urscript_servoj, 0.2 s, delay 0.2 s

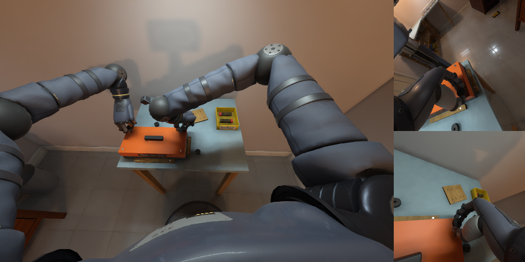R joints 95 13 -109 105 70 -97 142, 479 -41 85, -5 6 -100, 67 -74 -8, 18, tips 15 28 124, 24 62 125, 6 62 125, -10 43 56, -22 42 51. L joints 90 23 -106 63 113 -105 -152, 544 195 85, 7 -1 -100, 98 -18 7, 18, tips 13 -29 124, 23 -62 125, 6 -62 125, -10 -43 56, -22 -42 51. Torso joints 703. Base. Head -14 55. Camera 121 -18 563, 56 -14 -82, -24 -97 0
servoj([1.6564, 0.2208, -1.8986, 1.8311, 1.2135, -1.6971, 2.4707]) # right
rq_move(206) # right
set_thumb([0.015, 0.028, 0.124]) # right
set_index([0.024, 0.062, 0.125]) # right
set_middle([0.006, 0.062, 0.125]) # right
set_ring([-0.010, 0.043, 0.056]) # right
set_little([-0.022, 0.042, 0.051]) # right
servoj([1.5787, 0.4033, -1.8557, 1.0939, 1.9784, -1.8322, -2.6464]) # left
rq_move(208) # left
set_thumb([0.013, -0.029, 0.124]) # left
set_index([0.023, -0.062, 0.125]) # left
set_middle([0.006, -0.062, 0.125]) # left
set_ring([-0.010, -0.043, 0.056]) # left
set_little([-0.022, -0.042, 0.051]) # left
set_torso([0.703])
set_base([0.000, 0.000, 0.0000])
set_head([-0.2429, 0.9589])

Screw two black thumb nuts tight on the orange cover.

servoj([1.7007, 0.3073, -1.9496, 1.9573, 1.0676, -1.5182, 2.1815]) # right
rq_move(177) # right
set_thumb([0.015, 0.023, 0.124]) # right
set_index([0.024, 0.069, 0.125]) # right
set_middle([0.005, 0.069, 0.125]) # right
set_ring([-0.010, 0.042, 0.057]) # right
servoj([1.5655, 0.4674, -1.8231, 1.0899, 2.0938, -1.7369, -2.3325]) # left
rq_move(179) # left
set_thumb([0.014, -0.023, 0.124]) # left
set_index([0.023, -0.069, 0.125]) # left
set_middle([0.006, -0.069, 0.125]) # left
set_ring([-0.010, -0.042, 0.057]) # left
set_little([-0.021, -0.042, 0.051]) # left
set_torso([0.702])
set_base([0.000, 0.000, -0.0004])
